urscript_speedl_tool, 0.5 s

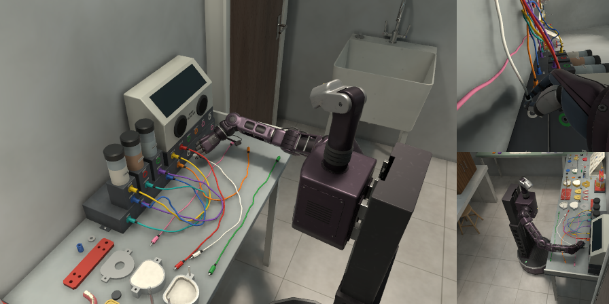R -118 972 1209, -64 75 15, -42 -18 -89, 2, tips 13 29 104, 14 50 106, 6 38 53, -8 36 47, -18 35 43. Base. Camera 1012, 0 62 79, 100 0 0

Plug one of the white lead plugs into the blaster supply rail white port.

speedl(in_tool([0.000, -0.003, -0.001, 0.00, 0.00, 0.00]), a=5)
rq_move(255)
set_thumb([0.000, 0.000, 0.000])
set_index([0.000, 0.000, 0.000])
set_middle([0.000, 0.000, 0.000])
set_ring([0.000, 0.000, 0.000])
set_little([0.000, 0.000, 0.000])
set_base([0.000, 0.000, 0.000])
